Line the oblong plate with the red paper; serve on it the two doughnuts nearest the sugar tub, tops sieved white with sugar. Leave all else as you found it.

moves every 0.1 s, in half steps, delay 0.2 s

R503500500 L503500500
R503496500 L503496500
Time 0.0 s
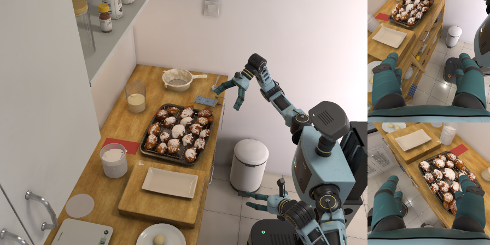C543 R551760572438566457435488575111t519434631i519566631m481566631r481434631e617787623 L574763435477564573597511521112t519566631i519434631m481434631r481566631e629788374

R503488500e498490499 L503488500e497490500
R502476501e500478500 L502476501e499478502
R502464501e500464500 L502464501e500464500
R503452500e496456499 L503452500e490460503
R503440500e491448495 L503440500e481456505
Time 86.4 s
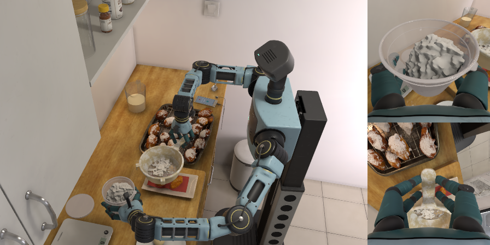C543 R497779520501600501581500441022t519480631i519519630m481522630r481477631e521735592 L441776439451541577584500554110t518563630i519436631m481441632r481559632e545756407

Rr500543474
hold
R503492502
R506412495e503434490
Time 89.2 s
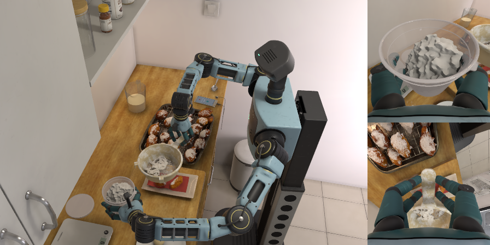C543 R496770519501600501581500441022t518480631i519519630m481522630r481477631e522722590 L440776439450541577584500554110t518563630i519436631m481441632r481559632e544757408

R498422499
R497422498
R504574495
R506576495
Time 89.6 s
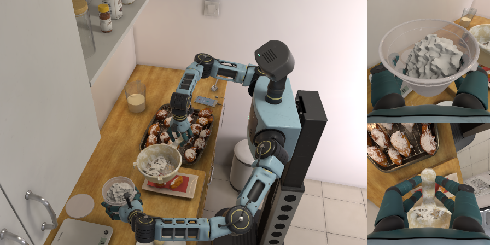C543 R494765518501600501581500441022t518480631i519519630m481522630r481477631e522719588 L440776439451541577584500554110t518563630i519436631m481441632r481559632e544757408

R500422497
R498422496
R506574495
R511576496i500462477m500459475
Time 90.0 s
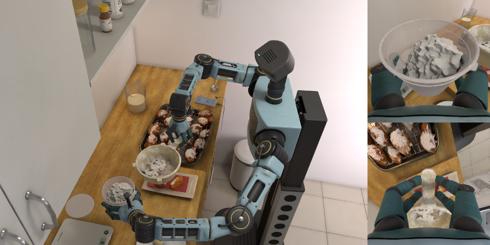C543 R494770517501600501581500441022t518480631i519519630m481522630r481477631e522722588 L440776439450541577584500554110t518563630i519436631m481441632r481559632e544757408

R505422496
R504422495
R509576495
R514576495
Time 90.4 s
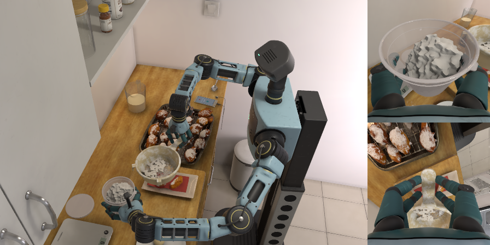C543 R494770516501600501581500441022t518480631i519519630m481522630r481477631e521722587 L440776439451541577584500554110t518563630i519436631m481441632r481559632e544757408

R508422499
R507422498
R512574497
R517576498
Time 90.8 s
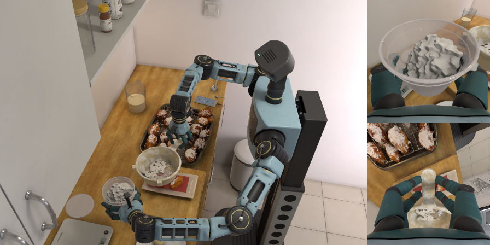C543 R494770514501600501581500441022t518480631i519519630m481522630r481477631e521722585 L440776439451541577584500554110t518563630i519436631m481441632r481559632e544757408

R510422500
R510422500
R514574498
R517576501
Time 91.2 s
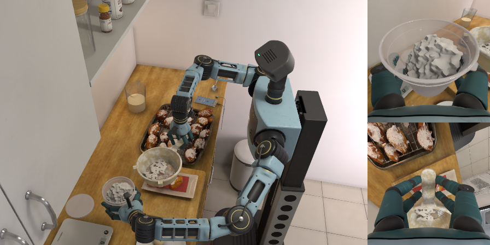C543 R495770514501600501581500441022t518480631i519519630m481522630r481477631e521722585 L440776439451541577584500554110t518563630i519436631m481441632r481559632e544757408

R512422504
R509422505r500544473
R515574504
R518576504
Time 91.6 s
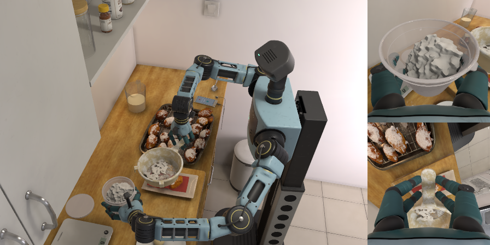C543 R496770513501600501581500441022t518480631i519519630m481522630r481477631e521722585 L440776439451541577584500554110t518563630i519436631m481441632r481559632e544757408

R512422507
R509422507
R514574508
R515574509
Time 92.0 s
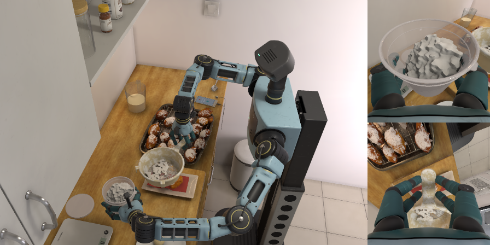C543 R498770514501600501581500441022t518480631i519519630m481522630r481477631e521722586 L440776439451541577584500554110t518563630i519436631m481441632r481559632e544757408

R510416510
R507366511
R512466507
R513562505
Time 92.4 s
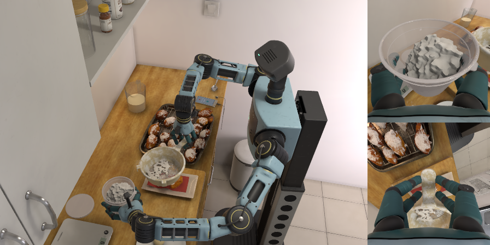C543 R499770515501600501581500441022t518480631i519519630m481522630r481477631e522722587 L440776439451541577584500554110t518563630i519436631m481441632r481559632e544757408

R508564506
R502526507
R502504504
hold
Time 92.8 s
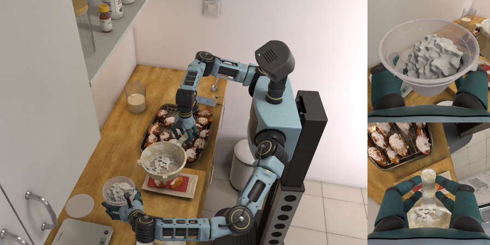C543 R500768515501600501581500441022t518480631i519519630m481522630r481477631e522721588 L441776439450541577584500554110t518563630i519436631m481441632r481559632e544757408

hold
hold
hold
hold
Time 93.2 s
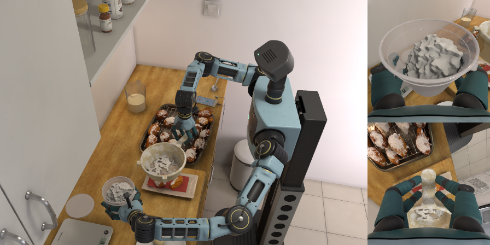C543 R500769515501600501581500441022t518480631i519519630m481522630r481477631e522721588 L441776439450541577584500554110t518563630i519436631m481441632r481559632e545757408

hold
Rt500525488i500463478
hold
hold
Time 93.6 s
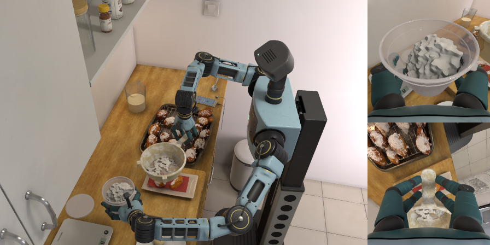C543 R500769515501600501581500441022t518480631i519519630m481522630r481477631e522721588 L441776439451541577584500554110t518563630i519436631m481441632r481559632e544757408

hold
hold
hold
hold
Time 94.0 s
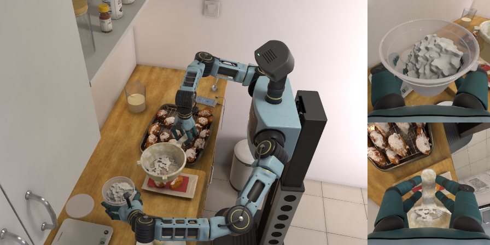C543 R500769515501600501581500441022t518481630i519519630m481522630r481477631e522721588 L441776439450541577584500554110t518563630i519436631m481441632r481559632e544757408

hold
hold
hold
hold
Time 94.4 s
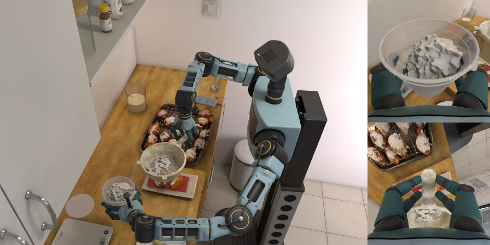C543 R500769515501600501581500441022t518481630i519519630m481522630r481477631e522721588 L441776439451541577584500554110t518563630i519436631m481441632r481559632e544757408

hold
hold
hold
hold
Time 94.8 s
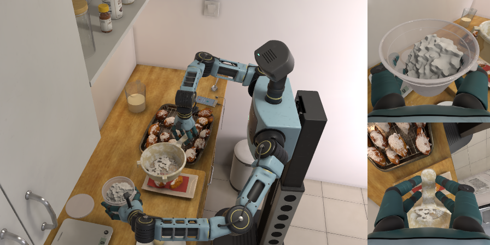C543 R500769515501600501581500441022t518481630i519519630m481522630r481477631e522721588 L441776439451541577584500554110t518563630i519436631m481441632r481559632e544757408

hold
hold
hold
hold
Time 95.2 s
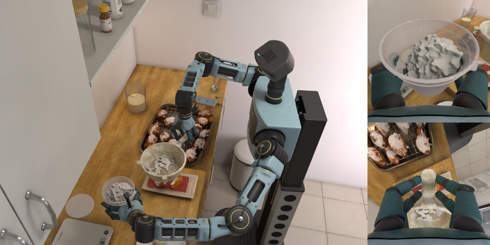C543 R500769515501600501581500441022t518481630i519519630m481522630r481477631e522721588 L441776439451541577584500554110t518563630i519436631m481441632r481559632e544757408

Rr500544472
hold
hold
hold
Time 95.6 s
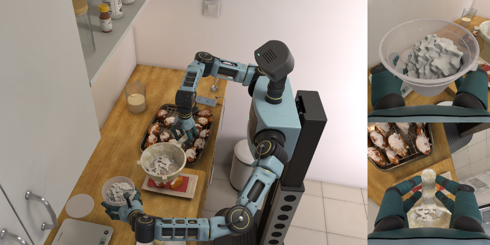C543 R500769515501600501581500441022t518481630i519519630m481522630r481477631e522721588 L441776439450541577584500554110t518563630i519436631m481441632r481559632e544757408

hold
hold
hold
hold
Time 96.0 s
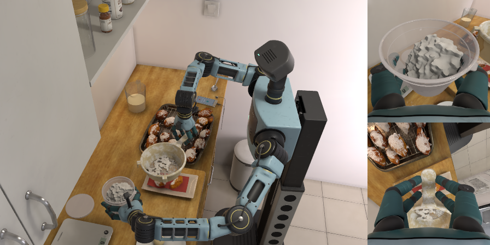C543 R500769515501600501581500441022t518481630i519519630m481522630r481477631e522721588 L441776439451541577584500554110t518563630i519436631m481441632r481559632e544757408

hold
hold
hold
hold
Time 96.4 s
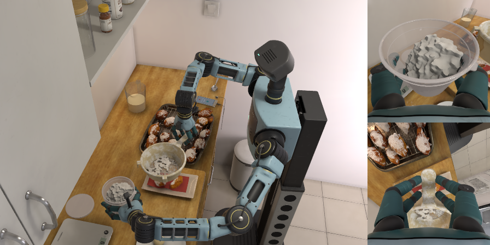C543 R500769515501600501581500441022t518481630i519519630m481522630r481477631e522721588 L441776439450541577584500554110t518563630i519436631m481441632r481559632e544757408

hold
hold
hold
hold
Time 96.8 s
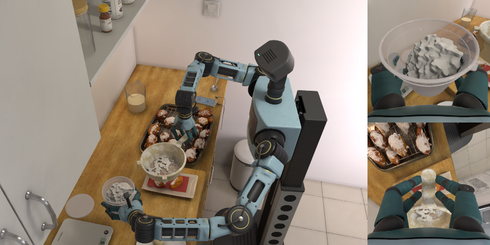C543 R500769515501600501581500441022t518481630i519519630m481522630r481477631e522721588 L441776439451541577584500554110t518563630i519436631m481441632r481559632e544757408

hold
hold
hold
hold
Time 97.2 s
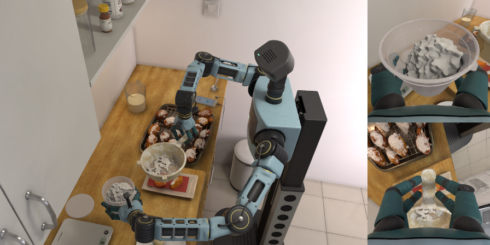C543 R500769515501600501581500441022t518481630i519519630m481522630r481477631e522721588 L441776439450541577584500554110t518563630i519436631m481441632r481559632e544757408

hold
hold
hold
hold
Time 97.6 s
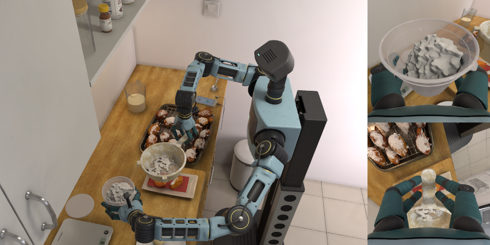C543 R500769515501600501581500441022t518481630i519519630m481522630r481477631e522721588 L441776439450541577584500554110t518563630i519436631m481441632r481559632e544757408

Ri500463479m500460476r500544471
hold
hold
hold
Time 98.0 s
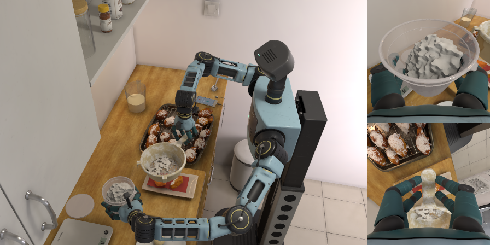C543 R500769515501600501581500441022t518481630i519519630m481522630r481477631e522721588 L441776439450541577584500554110t518563630i519436631m481441632r481559632e544757408

hold
hold
R517430501
R531396499
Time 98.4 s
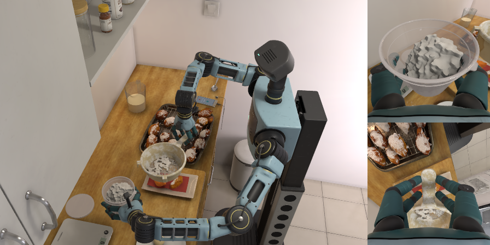C543 R500769515501600501581500441022t518481630i519519630m481522630r481477631e522721588 L441776439451541577584500554110t518563630i519436631m481441632r481559632e544757408

R542508495
R549648495
R548574497
R550412498
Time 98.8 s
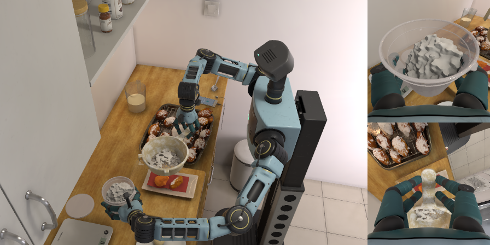C543 R503760515500600501581501441022t518481630i519519630m481522630r481478631e523717588 L441776439451541577584500554110t518563630i519436631m481441632r481559632e544757408

R548446497
R554588496
R540550498
R522406502
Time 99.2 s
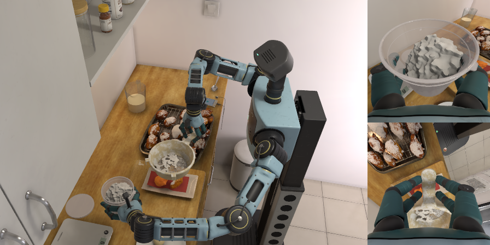C543 R510762514500600501581501441022t518481630i519519630m481522630r481478631e523717589 L440776439451541577584500554110t518563630i519436631m481441632r481559632e544757408

R508446503
R509590505
R511550506
R506406505
